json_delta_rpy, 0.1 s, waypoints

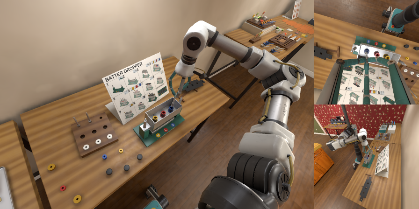R 432 -367 1109, 0 0 -100, 25 97 0, 3, tips 0 -7 198, 7 5 199, -7 4 199. Base. Camera 159 73 1627, 41 -48 -78, -63 -77 13

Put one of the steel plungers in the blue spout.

{"arm": {"position": {"x": -1.2, "y": -1.4, "z": -7.0}, "rotation": {"roll": 1.6, "pitch": 0.2, "yaw": -0.3}, "grip": 0.00, "thumb": {"thumb_x": 0.0, "thumb_y": 8.1, "thumb_z": -3.0}, "index": {"index_x": -12.8, "index_y": -7.9, "index_z": -5.6}, "middle": {"middle_x": 12.0, "middle_y": -6.2, "middle_z": -5.0}}, "base": {"forward": 0.1, "left": 0.3, "turn_left": 0.0}}
